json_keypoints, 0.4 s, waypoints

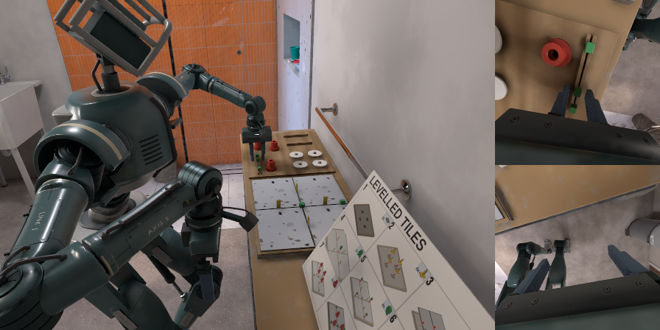R 319 -286 129, -1 0 -100, 16 -99 0, 110. L 323 415 34, 1 0 -100, -98 -20 -1, 30. Base. Camera 494 -786 635, -16 87 -46, 99 15 -5
{"right": {"points": [320.3, -286.4, 248.5, 309.2, -222.1, 128.7, 329.8, -350.4, 128.4]}, "left": {"points": [321.6, 415.2, 154.1, 298.2, 410.4, 33.9, 347.0, 420.3, 34.3]}, "base": [0.0, 0.0, 0.000]}

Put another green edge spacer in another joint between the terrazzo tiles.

{"left": {"points": [321.7, 415.2, 153.1, 312.9, 413.4, 33.0, 332.5, 417.3, 33.2]}, "base": [0.0, -0.1, 0.000]}
